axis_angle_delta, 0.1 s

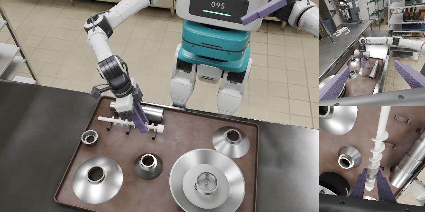R 559 -140 95, 4 36 -93, -96 -24 -14, 27. L 307 71 451, 42 -76 -49, -88 -48 -1, 128. Camera 1084 94 948, -58 -20 -79, -31 95 -1

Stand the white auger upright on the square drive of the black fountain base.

right position: 1.3 1.5 2.1; rotation: -0.57 -0.63 0.53 9.5; gripper: 0.9
left position: 0.0 0.0 0.0
